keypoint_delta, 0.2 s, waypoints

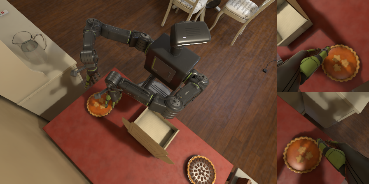R -157 834 403, 50 74 -45, -58 67 47, 28, tips 65 91 86, 32 132 108, 6 136 118, -20 128 113, -45 107 98. L -109 839 352, -53 75 40, -55 -66 51, 27, tips 67 -89 86, 32 -131 109, 6 -132 121, -20 -125 114, -46 -112 95. Base. Camera 1005, 9 91 41, 100 -10 0

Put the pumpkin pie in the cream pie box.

R485517483502497498496504502t504497501i500501498m500505496r499506496l499505496 L485517484502503498497497502t498499500i500497496m500505503r501507504l499498497 B500500500
